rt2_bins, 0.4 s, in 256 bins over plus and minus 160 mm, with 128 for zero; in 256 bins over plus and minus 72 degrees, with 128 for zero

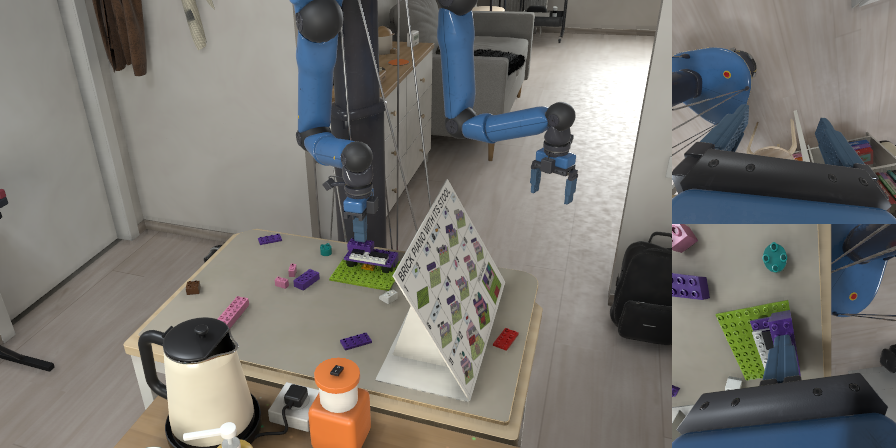R 278 -244 84, 0 0 -100, -62 78 0, 0. L 406 301 97, 1 0 -100, 98 20 1, 94. Base. Camera 1527 -988 938, -77 41 -49, 50 86 -6

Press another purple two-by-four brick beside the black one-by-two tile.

0 127 128 117 128 128 128 254 128 128 128 128 128 128 0 128 128 128
